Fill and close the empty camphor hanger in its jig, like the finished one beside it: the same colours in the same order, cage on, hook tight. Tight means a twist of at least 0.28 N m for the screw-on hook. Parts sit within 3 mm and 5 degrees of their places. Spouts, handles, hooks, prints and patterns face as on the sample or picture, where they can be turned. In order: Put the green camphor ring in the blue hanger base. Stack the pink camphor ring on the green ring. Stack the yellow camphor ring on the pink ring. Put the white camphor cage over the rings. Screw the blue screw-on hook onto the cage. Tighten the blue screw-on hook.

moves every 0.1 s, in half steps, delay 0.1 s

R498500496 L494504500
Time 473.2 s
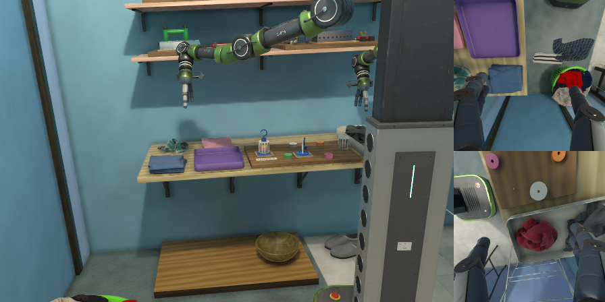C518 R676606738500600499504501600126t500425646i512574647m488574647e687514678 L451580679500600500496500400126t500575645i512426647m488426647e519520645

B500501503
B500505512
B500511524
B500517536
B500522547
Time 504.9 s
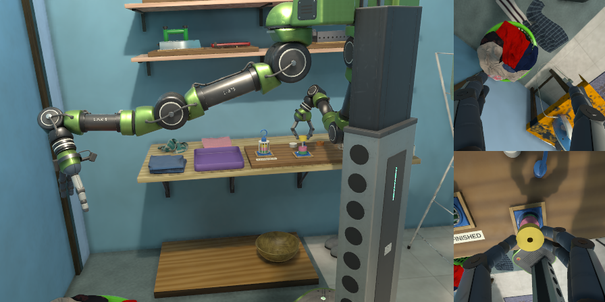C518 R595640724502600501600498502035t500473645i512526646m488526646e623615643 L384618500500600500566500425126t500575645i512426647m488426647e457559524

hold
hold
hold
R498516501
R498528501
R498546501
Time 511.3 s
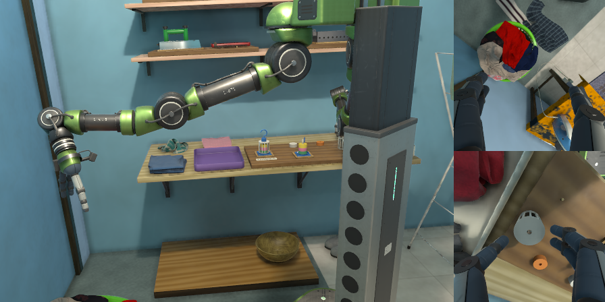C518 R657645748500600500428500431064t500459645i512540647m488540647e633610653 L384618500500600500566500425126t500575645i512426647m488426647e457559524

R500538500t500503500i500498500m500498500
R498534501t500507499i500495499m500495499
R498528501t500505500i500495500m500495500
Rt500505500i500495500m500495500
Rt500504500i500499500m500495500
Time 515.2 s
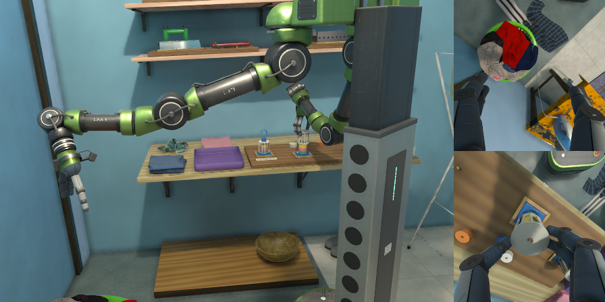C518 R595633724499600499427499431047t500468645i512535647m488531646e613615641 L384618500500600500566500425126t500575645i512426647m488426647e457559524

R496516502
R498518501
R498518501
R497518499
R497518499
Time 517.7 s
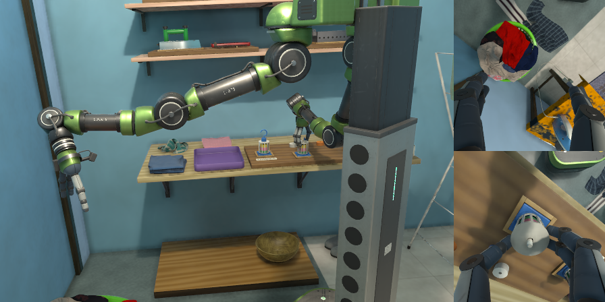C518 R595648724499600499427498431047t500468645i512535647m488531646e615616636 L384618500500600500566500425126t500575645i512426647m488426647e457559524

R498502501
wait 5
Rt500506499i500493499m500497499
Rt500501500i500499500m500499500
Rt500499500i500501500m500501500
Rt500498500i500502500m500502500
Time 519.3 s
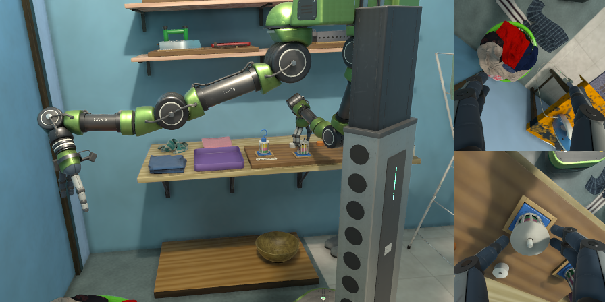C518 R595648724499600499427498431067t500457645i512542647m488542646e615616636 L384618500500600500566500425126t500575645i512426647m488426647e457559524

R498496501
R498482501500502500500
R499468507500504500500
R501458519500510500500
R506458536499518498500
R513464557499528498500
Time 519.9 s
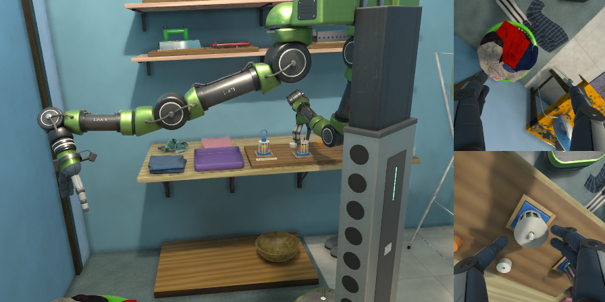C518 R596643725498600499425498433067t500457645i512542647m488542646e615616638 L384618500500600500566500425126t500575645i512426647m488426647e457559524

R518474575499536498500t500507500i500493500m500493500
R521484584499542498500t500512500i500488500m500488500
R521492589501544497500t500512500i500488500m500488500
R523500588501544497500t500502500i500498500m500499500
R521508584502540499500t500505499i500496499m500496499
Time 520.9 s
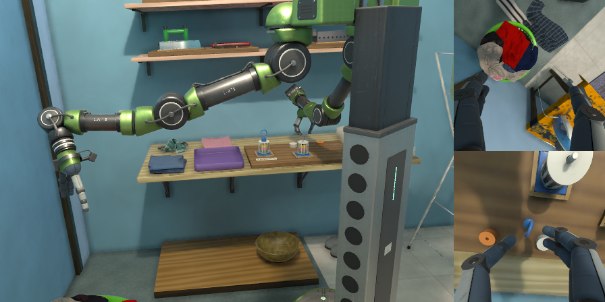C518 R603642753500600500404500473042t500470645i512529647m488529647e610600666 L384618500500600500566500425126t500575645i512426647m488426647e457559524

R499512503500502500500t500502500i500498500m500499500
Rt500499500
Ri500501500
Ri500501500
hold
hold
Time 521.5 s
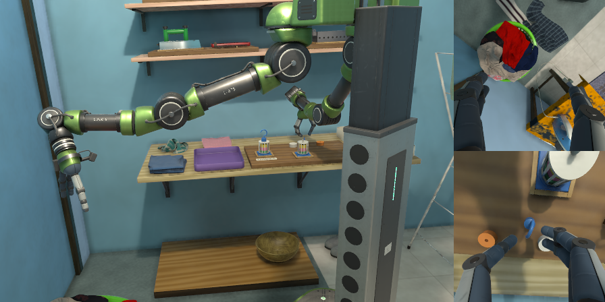C518 R604644753499600500403499474039t500471645i512528647m488528647e610599667 L384618500500600500566500425126t500575645i512426647m488426647e457559524

R497516499
R498532496
R498552496
R498566496t500503500i500498500m500497500
R497572499
R497572499i500497500m500497500
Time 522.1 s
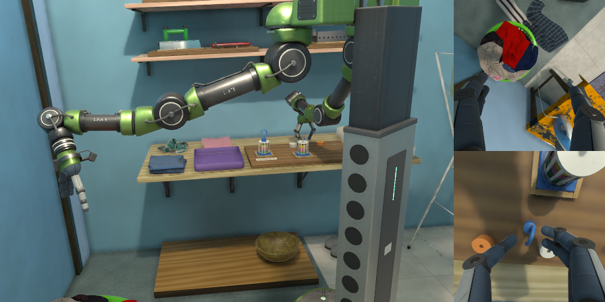C518 R604653753500600500403499474035t500473645i512526647m488526647e611600666 L384618500500600500566500425126t500575645i512426647m488426647e457559524

R497560499t500504500i500495500m500495500
R497546499t500504500i500495500m500495500
R497530499t500504500i500495500m500495500
R498518501t500504500i500495500m500495500
R496510502t500504500i500495500m500495500
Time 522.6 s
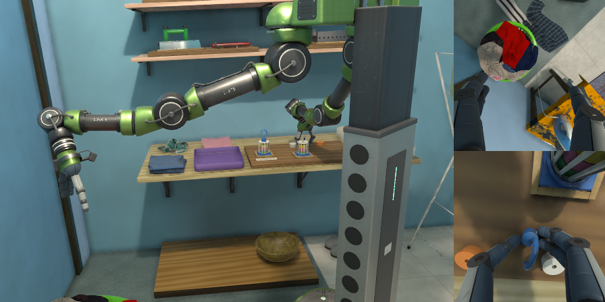C518 R604661753500600500403499474025t500478645i512520646m488520647e611600666 L384618500500600500566500425126t500575645i512426647m488426647e457559524

Rt500502500i500495500m500498500
Rt500499500i500495500m500501500
Ri500498500
Rt500505499i500498499m500496499
Rt500509497i500496498m500493498
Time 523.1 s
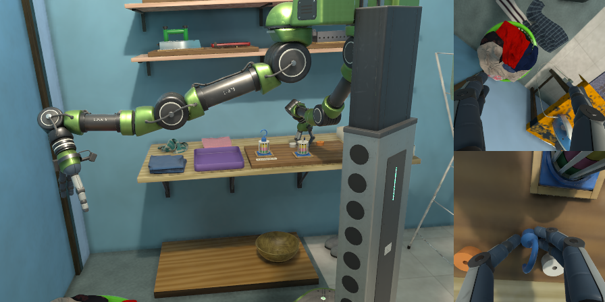C518 R603662753499600500403499474021t500479645i512516647m488519647e610599666 L384618500500600500566500425126t500575645i512426647m488426647e457559524

Rt500506498i500498499m500495499
Rt500505499i500497499m500495499
Rt500506498i500496498m500494498
Ri500495498m500493498
R498500501500502500500t500507498
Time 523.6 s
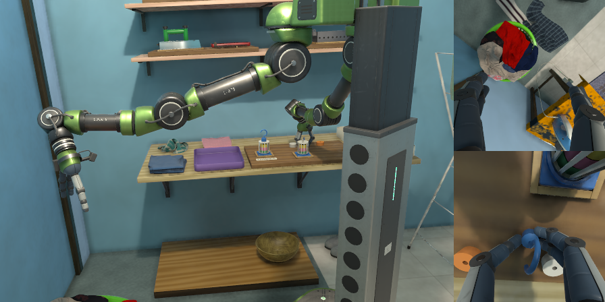C518 R603662753499600500403499474018t500481645i512515646m488518647e610599666 L384618500500600500566500425126t500575645i512426647m488426647e457559524

R499490498506508504500m500493498
R499474498512520513500
R500460496523540525500
R501450493535560538500
R502448488541578548500
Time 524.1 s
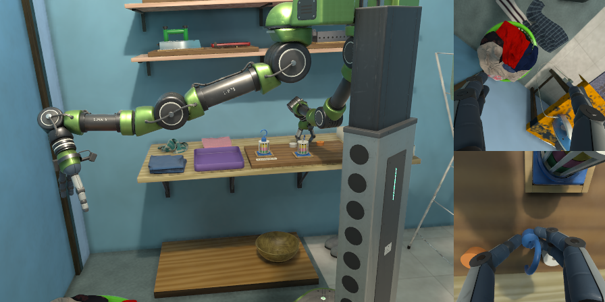C518 R603658753492599508401493486018t500481645i512515646m488518647e612602664 L384618500500600500566500425126t500575645i512426647m488426647e457559524

R501448487543590554500
R498450486540598557500t500508497i500494498m500492497
R496454484536602557500t500509497m500491497
R495458483532604556500i500493498m500490497
R494460481525606557500
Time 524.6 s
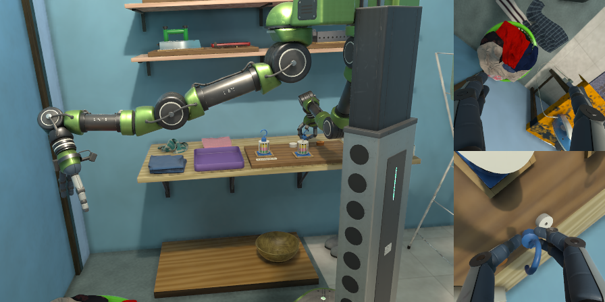C518 R603647751476585546418456538018t500481645i512515646m488518647e618611651 L384617500500600500566500425126t500575645i512426647m488426647e457559524

R493462477518608555500
R492464475514608555500
R489466474507610555500
R488470470501610556500
R485472469492610555500
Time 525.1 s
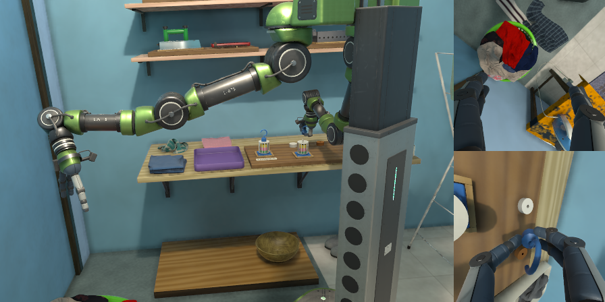C518 R602639747493571570489429570018t500481645i512515646m488518647e621616640 L384618500500600500566500425126t500575645i512426647m488426647e457559524

R484474466486608555500
R485478463477608555500
R483482459471606555500
R485486457464606554500
R484488455456602552500
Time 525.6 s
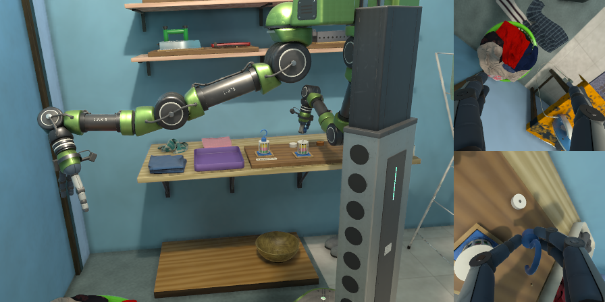C518 R600634739513581557563449559018t500481645i512515646m488518647e620615641 L384618500500600500566500425126t500575645i512426647m488426647e457559524

R482490451449600549500
R483494447442594547500
R482496445440584544500
R483498447442572539500
R486502454452554530500
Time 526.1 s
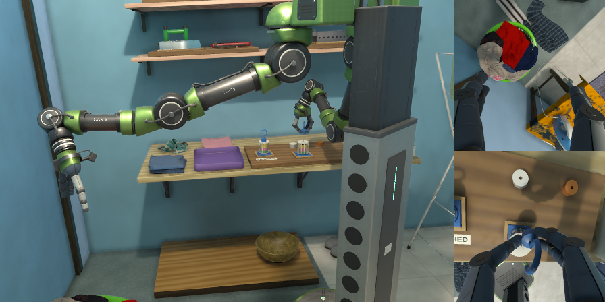C518 R596633729508598517598489518018t500481645i512515646m488518647e621613646 L384618500500600500566500425126t500575645i512426647m488426647e457559524

R488506464463538521500
R491508478479522511500
hold
hold
hold
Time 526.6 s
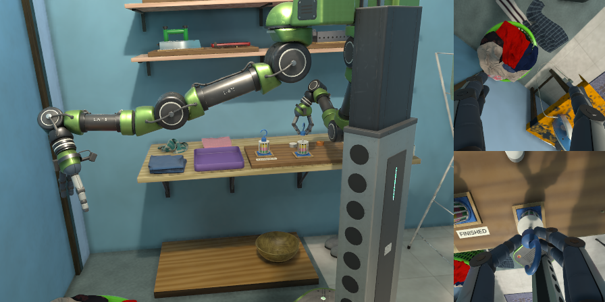C518 R595634724500600500600500502018t500481645i512515646m488518647e622613646 L384618500500600500566500425126t500575645i512426647m488426647e457559524

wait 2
L496502500
L496498500
Re501490497 L496494500e500492500
Re502484495 L496488500e501484502
Re503478490 L496482500e501476502
Re503474490 L496478500e501474502
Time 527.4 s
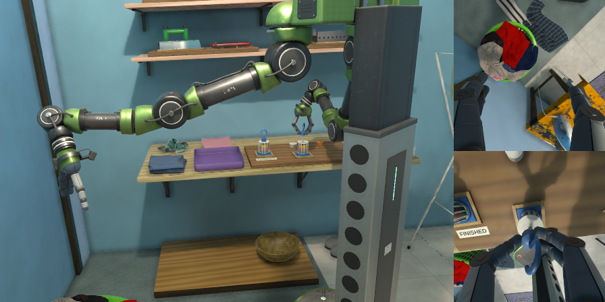C518 R595634724500600500600500502018t500481645i512515646m488518647e623612645 L384616500500600500566500425126t500575645i512426647m488426647e457557524

R498504501e504470488 L496472500e503470501
Re504466488 L496468502e503466501
Re503462486 L496462502e503460501
R497504499e503458486 L496458502e501456502
Re503454486 L496454500e500452500
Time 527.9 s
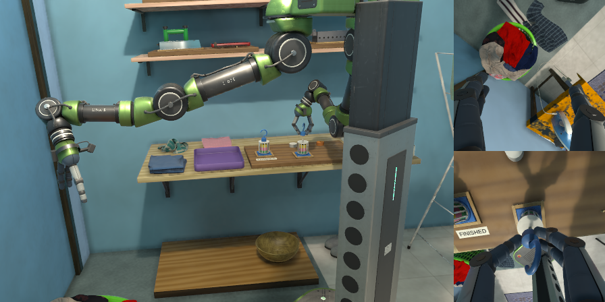C518 R595634724500600500600500502018t500481645i512515646m488518647e623607643 L384610500500600500566500425126t500575645i512426647m488426647e457551524

Re503452486 L496452500e500448500
Re504450488 L496448500e502448499
Re502448488 L496446500e502448499
Re503446490 L496444500e502448499
Re503446490 L496444500e502446499
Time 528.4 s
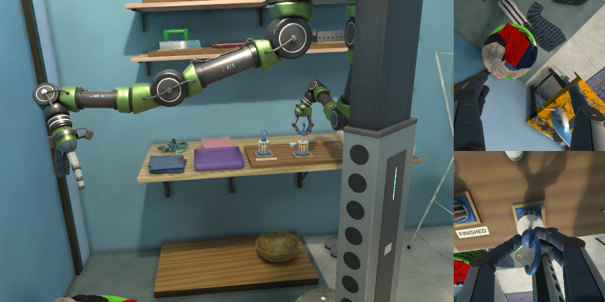C518 R595634724500600500600500502017t500481645i512515646m488518647e623596640 L384598500500600500566500425126t500575645i512426647m488426647e457539524

Re503446492 L496442500e502446499
Re501446493 L496442500e502446499
Ri500494498m500490496e502444495 L496442500e502446499
Re500442496 L496442500e503446501
Re501442497 L496444500e503444501
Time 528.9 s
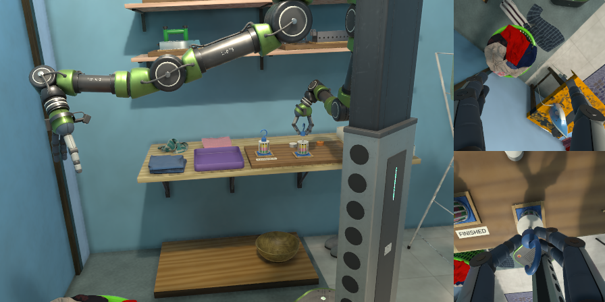C518 R595634724500600500600500502017t500481645i512515646m488518646e623585639 L384586500500600500566500425126t500575645i512426647m488426647e457528524

Re502442499 L496446500e500444500
Re500442500 L496448500e500446500
Re501442502 L496452500e500446500
R498500501e502442504 L496456500e501446502
Re500442504 L496460500e501446502
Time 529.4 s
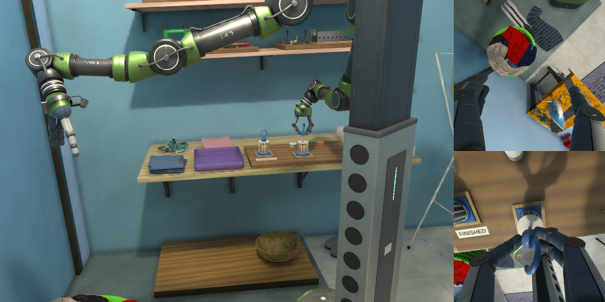C518 R595634723500600500600500502017t500481645i512515646m488518646e623576639 L384575500500600500566500425126t500575645i512426647m488426647e457519524

Re500448504 L496464500e501454502
Re500456504 L496468500e501462502
Re500466504 L496474500e501472502
Re500472504 L494478500e501478502
L494484500e501482502
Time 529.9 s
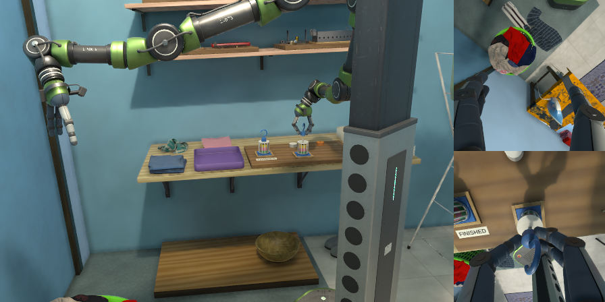C518 R595634724500600500600500502017t500481645i512515646m488518646e623565640 L384567500500600500566500425126t500575645i512426647m488426647e457508524

R497500499 L494490500e501488502
Le501494502
L496500500
hold
hold
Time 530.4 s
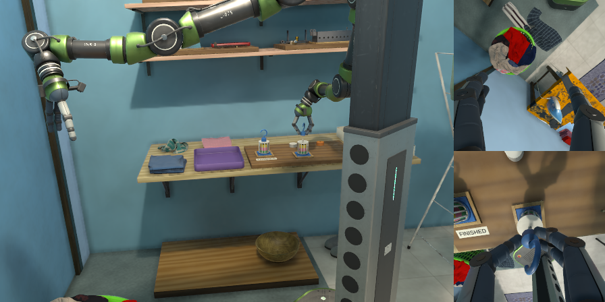C518 R595634724500600500600500502017t500481645i512515646m488518646e623563640 L384565500500600500566500425126t500575645i512426647m488426647e457506524

hold
R496506502500502500500
R496510500
R496514500
R497516499
R498516501
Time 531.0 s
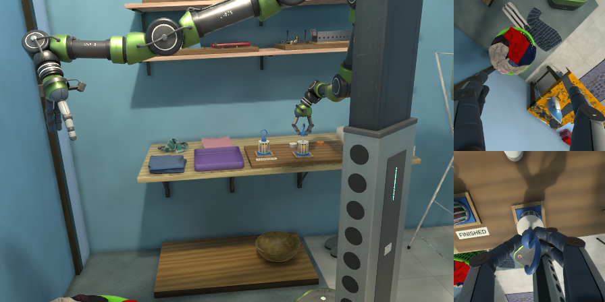C518 R595635724500600500600500501017t500481645i512515646m488518646e623563640 L384565500500600500566500425126t500575645i512426647m488426647e457506524

R498516501
R498514501
hold
hold
R496504502
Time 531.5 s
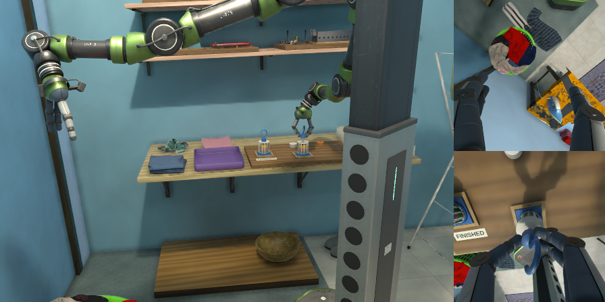C518 R595637723500600500600500501017t500481645i512515646m488518646e623563640 L384565500500600500566500425126t500575645i512426647m488426647e457506524

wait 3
R497502499499500498500
R497504499499500492500
R496504502497500488500
R496508502499500487500
R496512502499500492500
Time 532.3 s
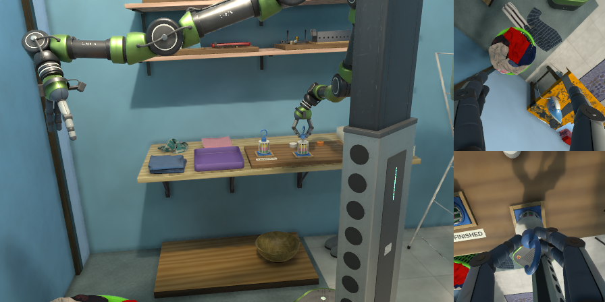C518 R595638724503600499600497501017t500481645i512515646m488518646e622563641 L384565500500600500566500425126t500575645i512426647m488426647e457506524

R496516500
R498518501
R498518501
R498518501
R497518499
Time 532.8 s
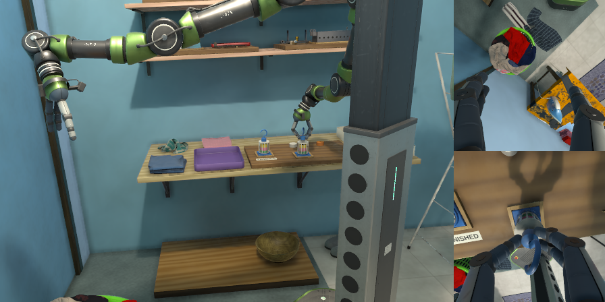C518 R595641724506600499600494501017t500481645i512515646m488518646e622562643 L384565500500600500566500425126t500575645i512426647m488426647e457506524

R497514499
Rt500508498m500489496
R497502499
hold
hold
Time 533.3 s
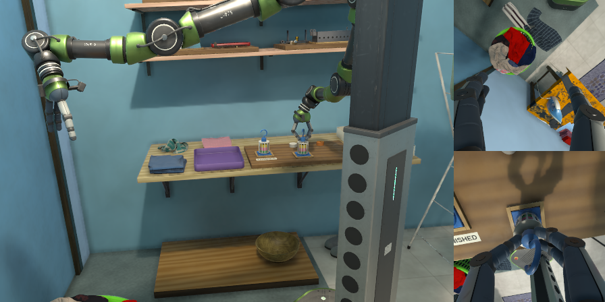C518 R595642724506600499600494501017t500481645i512515646m488517646e622562643 L384565500500600500566500425126t500575645i512426647m488426647e457506524

hold
hold
hold
R497502499500524500500
R497502499500548500500
R497504499499580498500
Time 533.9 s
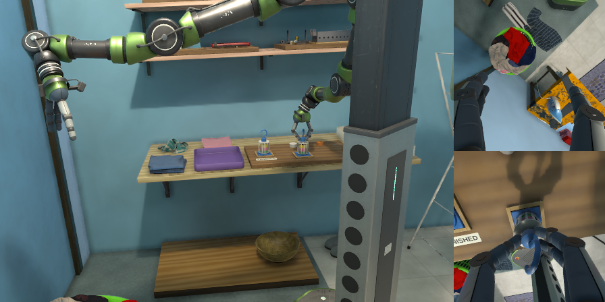C518 R595642724506600498600494492017t500481645i512515646m488517646e622563641 L384565500500600500566500425126t500575645i512426647m488426647e457506524

R497504499499600498500
R497504499500614500500
R498502501502618499500t500506498i500496498m500492497
R496502502502610499500t500502499i500499499m500497499
R497504503502592499500t500499500i500501500m500501500
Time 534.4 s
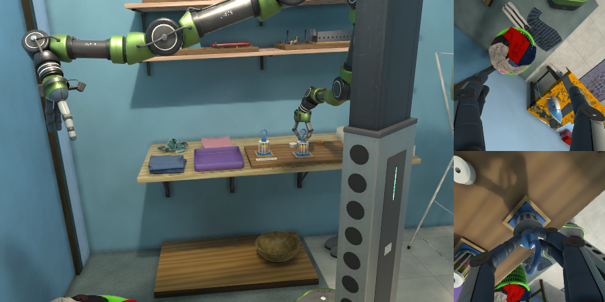C518 R595642724504600494570493429018t500481645i512515646m488518646e622566632 L384565500500600500566500425126t500575645i512426647m488426647e457506524

R497502503503562501500t500498500i500502500m500502500
R497502503503534501500t500497500i500503500m500503500
Rt500496500i500504500m500503500
Rt500498500
Ri500504500
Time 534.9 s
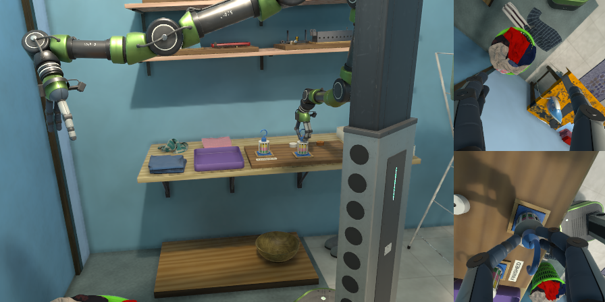C518 R595642724502600494548494413026t500477645i512519646m488522646e622566630 L384565500500600500566500425126t500575645i512426647m488426647e457506524

Ri500504500m500501500
R497502499499496498500t500499500m500501500
R497500497502472499500m500501500
R495496498502442499500
R497496497504404500500
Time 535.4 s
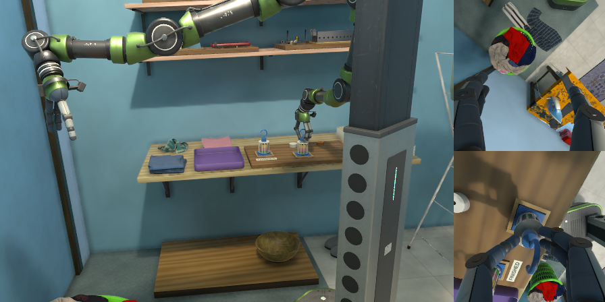C518 R595641724503600495558494418030t500476645i512523646m488523646e622566630 L384565500500600500566500425126t500575645i512426647m488426647e457506524

R497498497503376503500
R496502500502358506500t500500501i500500501
R496502502503350507500
R494502502502348510500
R496500502499348509500
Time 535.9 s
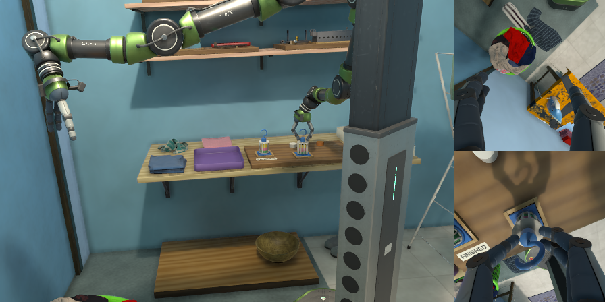C518 R595641723503600500600497494030t500475646i512523647m488523646e623563640 L384565500500600500566500425126t500575645i512426647m488426647e457506524

R496500500499348507500
R497500499497348503500
R497500499499348503500
R497500499498348501500
R497500497498348501500
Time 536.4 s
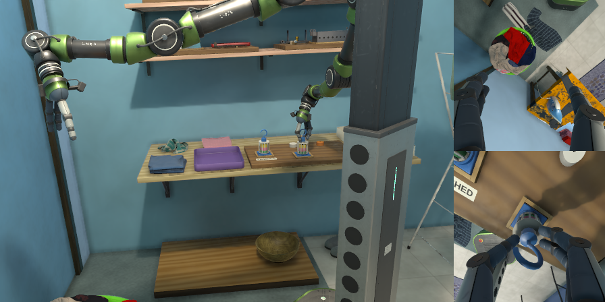C518 R595641723500600501557499582030t500476646i512523647m488523646e619554658 L384565500500600500566500425126t500575645i512426647m488426647e457506524

R497500497497346499500
R497500497497346499500
R497500499497346499500
R497500499499348498500
R498500501499348498500
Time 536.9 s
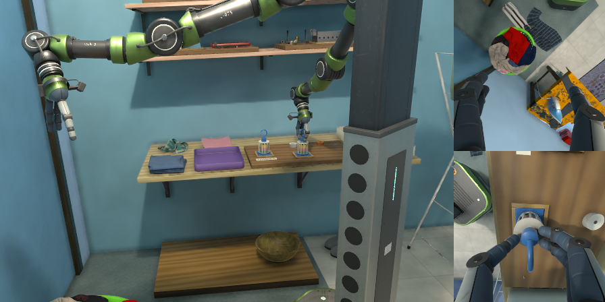C518 R595641723499600501459499591030t500476646i512523647m488523646e610548665 L384565500500600500566500425126t500575645i512426647m488426647e457506524

R500502500499348498500
R500502500499348498500
R500502500501348497500
R498500501501348497500
R497500499501346497500
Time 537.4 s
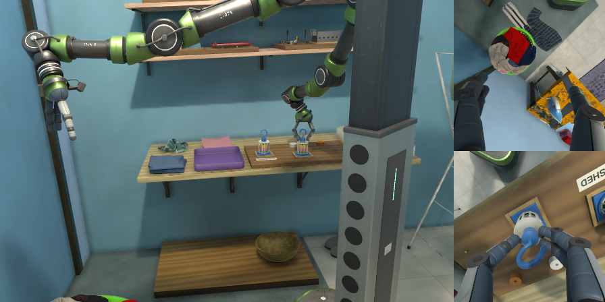C518 R595641724498600500401498512030t500476646i512523647m488523646e610556651 L384565500500600500566500425126t500575645i512426647m488426647e457506524

R497500499501346497500
R497502499501346497500
R498502501502348499500
R498502501502348499500
R498502501504352500500t500505500i500495500m500496500
